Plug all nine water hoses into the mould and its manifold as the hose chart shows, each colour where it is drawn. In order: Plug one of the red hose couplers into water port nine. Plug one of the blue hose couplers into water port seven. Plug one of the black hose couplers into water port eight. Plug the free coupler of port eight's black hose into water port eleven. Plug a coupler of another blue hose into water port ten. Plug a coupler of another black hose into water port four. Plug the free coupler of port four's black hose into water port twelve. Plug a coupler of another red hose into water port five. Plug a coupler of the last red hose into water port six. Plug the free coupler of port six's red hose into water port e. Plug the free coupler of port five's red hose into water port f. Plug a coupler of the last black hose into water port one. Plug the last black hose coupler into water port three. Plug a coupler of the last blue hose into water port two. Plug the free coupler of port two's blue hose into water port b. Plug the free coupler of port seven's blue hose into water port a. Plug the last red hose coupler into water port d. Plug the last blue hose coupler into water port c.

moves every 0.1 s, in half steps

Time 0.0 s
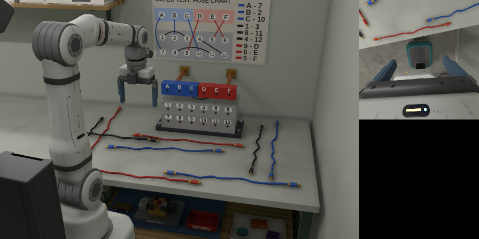C526 R467635565500600500594500466110e430558480

hold
B503500500
B512500500
B524500500
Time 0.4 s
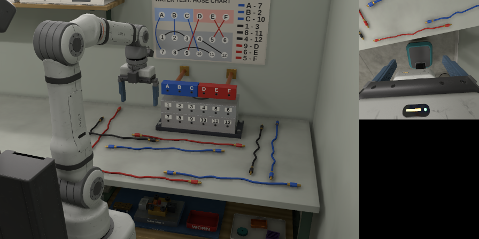C526 R468634568500600501594500466110e431558482

B533500500
B539500500
B543500500
B543500500
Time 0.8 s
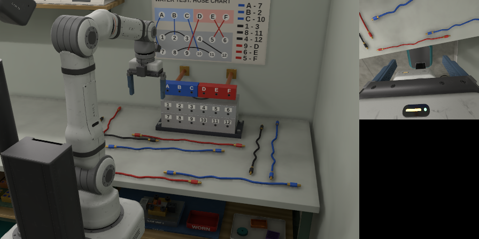C526 R474635585500600500594500466110e437558498

B539500500
B531500500
B521500500
hold
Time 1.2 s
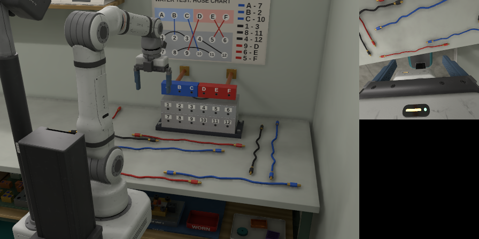C526 R478635596500600500594500466110e441558510

hold
hold
hold
hold
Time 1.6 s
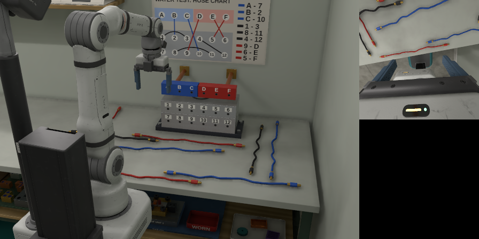C526 R478635596500600500594500466110e441558511

hold
hold
hold
hold
R500502500
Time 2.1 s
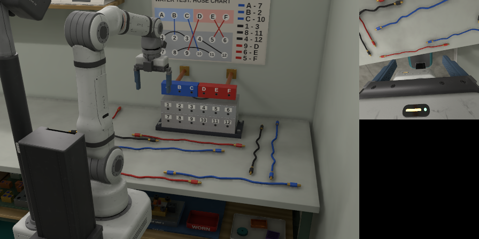C526 R477635596500600500594500466110e441558511

R500512500e500512500
R500526500e500528500
R500538500e500540500
R500546500e500542500
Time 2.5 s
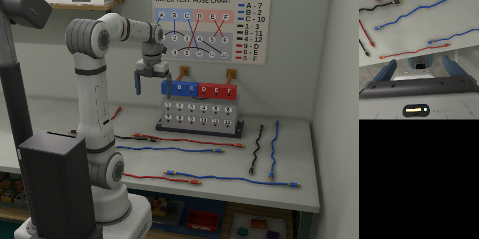C526 R477641596500600500594500466110e441563511

R500554500e501542502
R500548500e501542502
R500540500e500542500
R500538500e499542498
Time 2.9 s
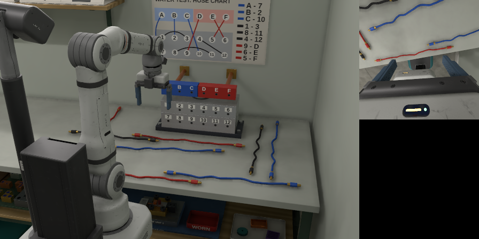C526 R477652596500600500594500466110e441572511

R500540500e500542500
R500542500e500542500
R500542500e500542500
R500540500e500542500
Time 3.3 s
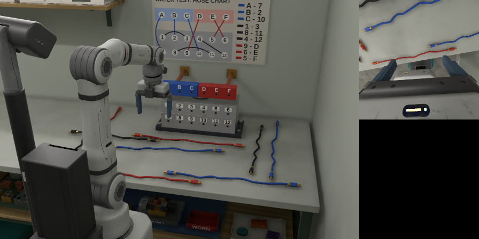C526 R477660596500600500594500466110e441582511

R500540500e500542500
R500540500e500542500
R500538500e499542498
R500530500e499542498
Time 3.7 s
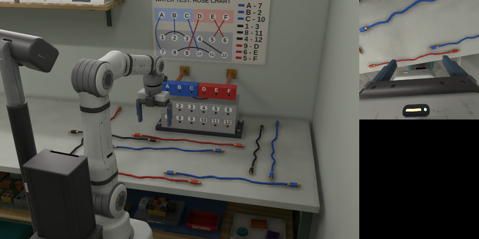C526 R477670596500600500594500466110e441591511

R500516500e499526498
hold
hold
hold
hold
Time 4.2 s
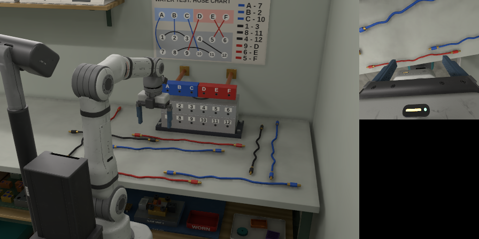C526 R477671596500600500594500466110e441594511

hold
R513484506502506499460
R531472516506514498460
R563486531509526496460
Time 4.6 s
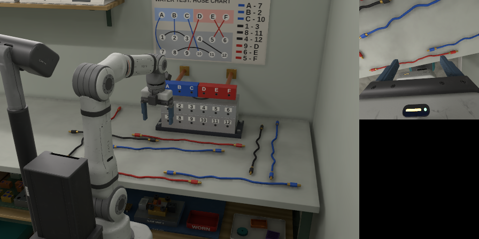C526 R482667598501600503591500459094e442594512

R590510547515538493460
R607528555517544489460
R614536555519546485460
R618536557520546483465
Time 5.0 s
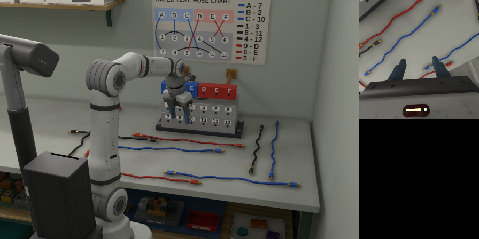C526 R506673609512598513573500432058e448595522

R619534556519544481500
R621532555516544478500
R620530554515544479500
R620530554512542478500
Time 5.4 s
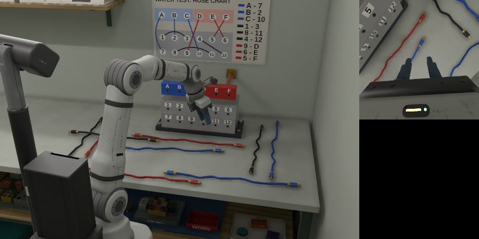C526 R532680620531593517547500412037e459599536

R621528551510542479500
R619526552509542480500
R616526551507542481500
R603534546504538483500
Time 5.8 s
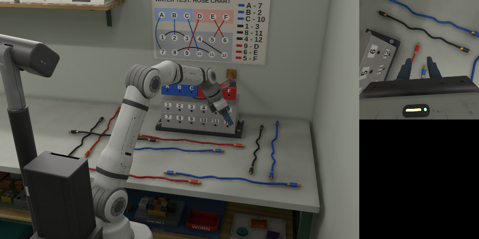C526 R557686631547588509518500402037e473609552

R584540534503530486500
R552538521501518490500
R524532511501510494500
R506518506
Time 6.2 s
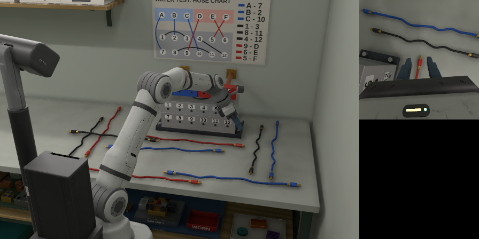C526 R567694635553585503505500400037e481618562

hold
R500500500
hold
R499502498
R500508496
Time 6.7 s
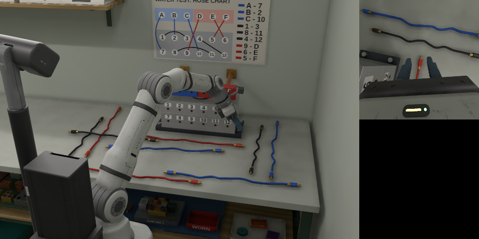C526 R567695635553585503506500400037e481618562

R501520494
R503544498500502500500
R504562502
R503554505
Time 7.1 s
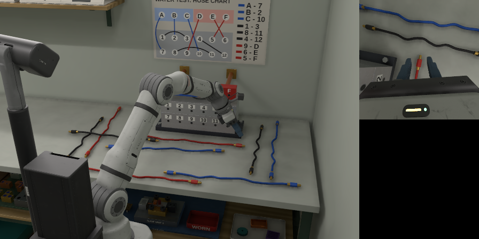C526 R568703634553585503505500400037e482621564

R502536503
R500516500500502500500
hold
hold
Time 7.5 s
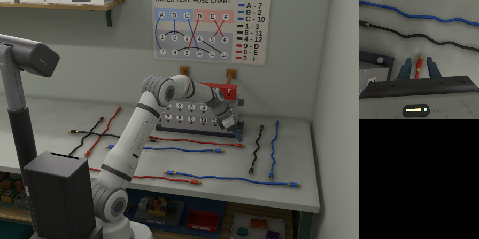C526 R568708635553585502504500400037e484622565

hold
R497510499
R494520499500498500500
R496526500
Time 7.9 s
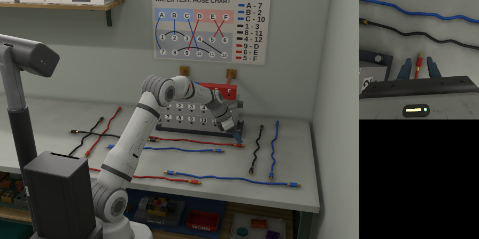C526 R567711635553585503505500400037e484623566

R496524500
R497520499
R497512499
hold
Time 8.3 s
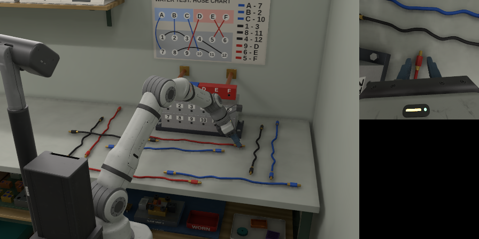C526 R566715635553585503505500400037e484624567

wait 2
R502502499
R500506500
R500510500
R500512500
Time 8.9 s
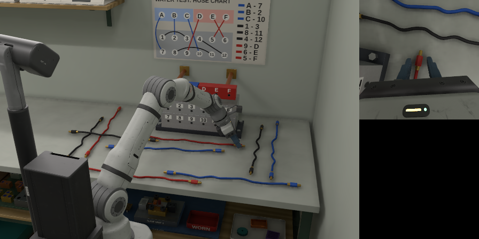C526 R566716635553585503505500400037e484624567

R500512500
R500512500
R500510500
R500500500
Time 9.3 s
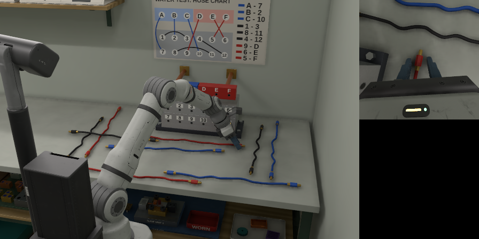C526 R567718635553585503505500400037e485625568

hold
hold
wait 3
R500500500500500500464
hold
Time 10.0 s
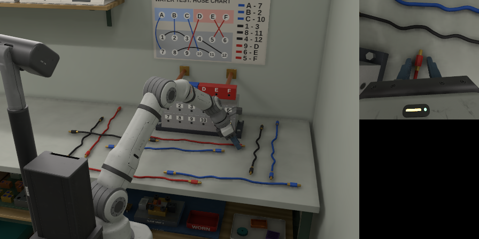C526 R567718635553585503505500400037e485625567

hold
hold
hold
hold
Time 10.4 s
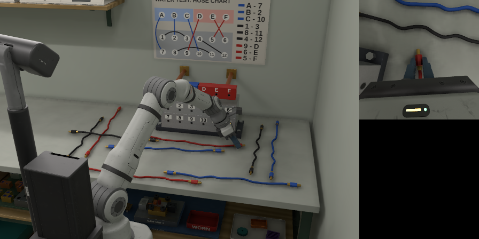C526 R567718635553585503505500400015e485625567

hold
hold
R490480499500494500500
R476462499500486500500
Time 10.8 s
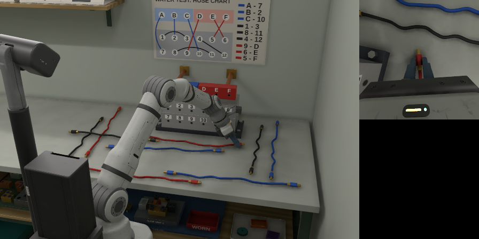C526 R566717635553585504507500400015e484624567

R445458500500472500500
R416470502500458500500
R394480509500450500500
R384488515498446501500
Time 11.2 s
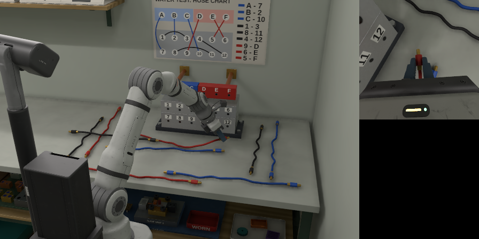C526 R546709636549585521539500408015e474613558

R382490523498448501500
R383488532501452502500
R381484541501454502500
R388482544499454503500
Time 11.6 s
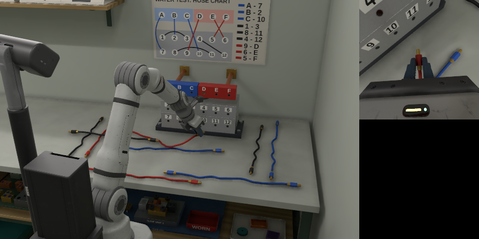C526 R524707643540585535566500425015e463606553

R408482535499454503500
R435484521501456502500
R462490503501462502500
R481494489500466500500
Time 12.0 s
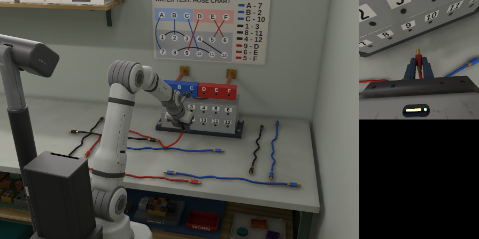C526 R509704648527585546586500449015e459604549

R495496482500470500500
R501498480500472500500
R507504488500474500500
R509510499500478500500
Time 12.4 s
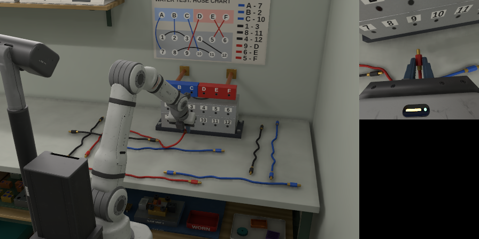C526 R509704644516585551596500470015e461603546

R510514512500484500500
R510514520500490500500
R505510516
R502504506
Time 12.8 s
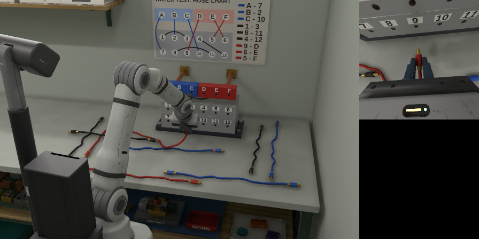C526 R511707647513585551597500476015e464605549

hold
hold
R502498511
R505498523
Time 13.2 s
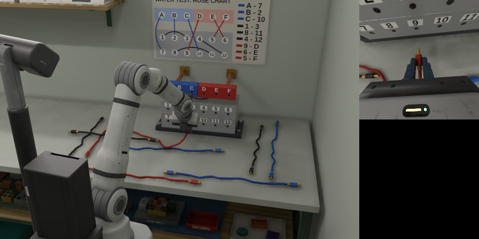C526 R511706648513585552597500476015e464605550

R507498533
R509498537
R507498529
R504498521
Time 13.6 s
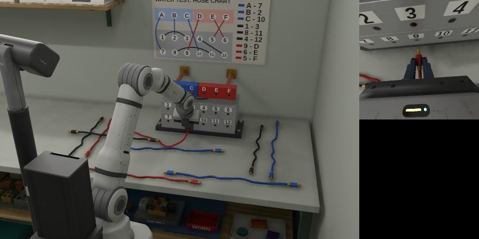C526 R513706656513585551597500476015e466608555

hold
hold
hold
R502498511
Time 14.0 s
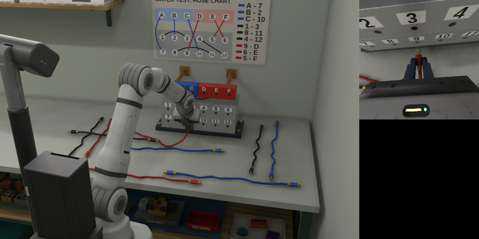C526 R513706657513585552597500476015e466609556

R504496521
R502496522
R504496517500498500500
R503498512
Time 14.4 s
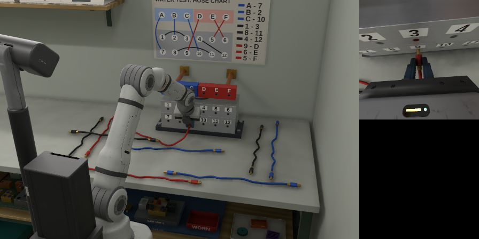C526 R514705661512585551597500477015e467610558

R503500512
R501498513
R503498515
hold
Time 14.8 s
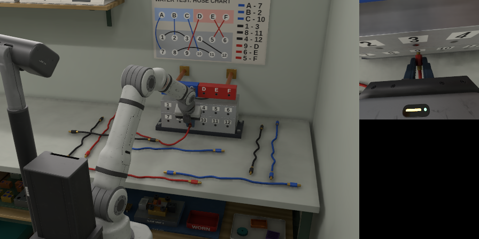C526 R514705662512585551597500477015e468612560

R501498509
hold
hold
R503500519
R506500527
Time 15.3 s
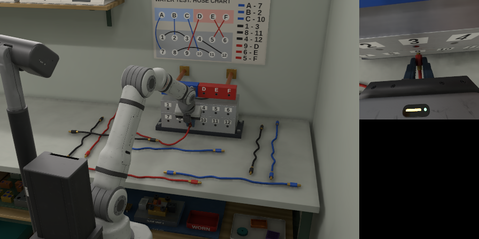C526 R514705663512586550597500477015e468612561

R507500533
R508500538
R507498533
R508498535
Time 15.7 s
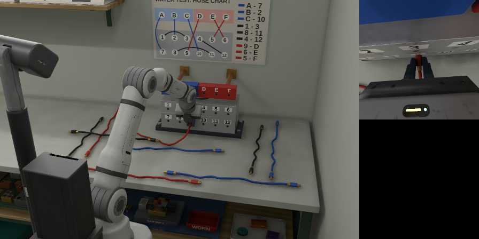C526 R515705664511587548597500477015e469614563

hold
R506498532
R503498519
R501498509509500496507
